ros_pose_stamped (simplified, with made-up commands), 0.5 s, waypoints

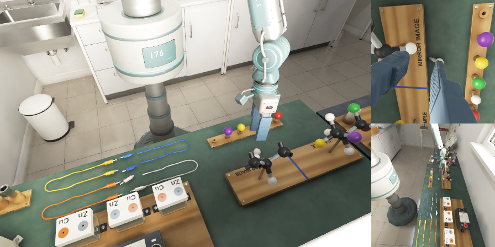R 622 119 161, 13 -6 -99, -87 47 -14, 36. Base. Camera 914 -285 683, -61 31 -73, 49 87 -4
pose: {position: {x: 0.6216, y: 0.1188, z: 0.1611}, orientation: {x: -0.510, y: 0.857, z: -0.058, w: 0.041}}
gripper: {position: 0.0360}
base: {forward: 0.0000, left: 0.0000, turn_left: 0.000}

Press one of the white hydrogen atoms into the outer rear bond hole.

pose: {position: {x: 0.6135, y: 0.1346, z: 0.1301}, orientation: {x: -0.739, y: 0.669, z: -0.082, w: 0.003}}
